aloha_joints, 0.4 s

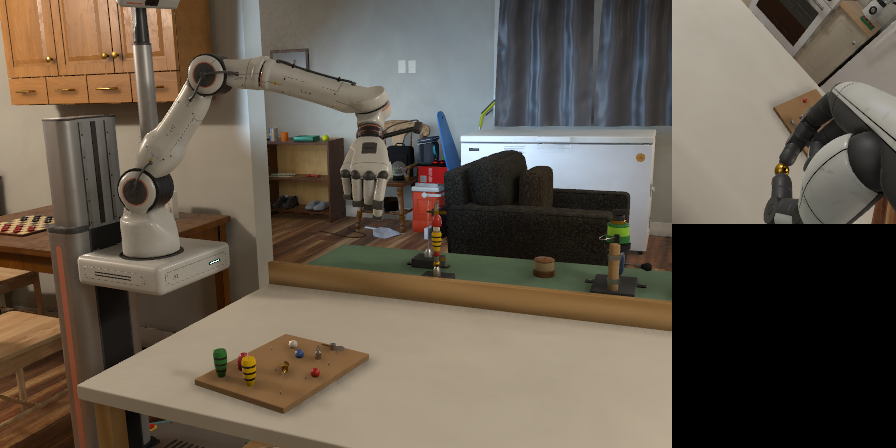R joints -17 30 78 -65 88 72, 715 59 213, 0 -1 -100, 36 -93 1, 2, tips 24 48 155, 26 82 157, 9 62 94, -14 59 84, -31 57 76. Torso joints 522. Base. Camera 1373 -1321 535, -48 85 -21, 88 48 -3
[-0.294, 0.516, 1.360, -1.135, 1.534, 1.255, 0.02, 0.024, 0.048, 0.155, 0.026, 0.082, 0.157, 0.009, 0.062, 0.094, -0.014, 0.059, 0.084, -0.031, 0.057, 0.076, 0.522, 0.000, 0.000, 0.000]

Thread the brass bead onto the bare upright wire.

[-0.450, 0.608, 1.179, -1.201, 1.786, 1.241, 0.00, 0.025, 0.052, 0.154, 0.026, 0.079, 0.156, 0.009, 0.062, 0.095, -0.014, 0.059, 0.084, -0.030, 0.057, 0.077, 0.522, 0.000, 0.000, 0.000]
